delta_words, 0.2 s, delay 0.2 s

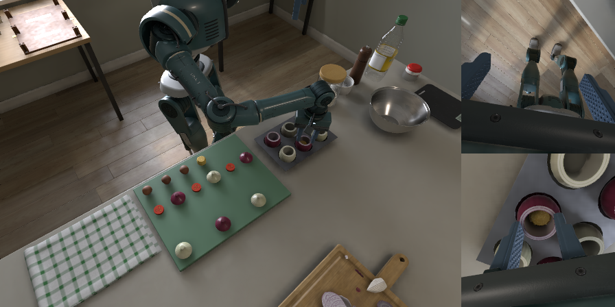R 263 774 637, 0 100 1, -99 -1 17, 39. L 251 518 1042, 0 100 0, -39 0 -92, 110. Base. Camera 1748, 0 81 59, 100 0 0

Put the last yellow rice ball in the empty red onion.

R left 34 up 16 near 7 ccw 1 L right 0 B500500500
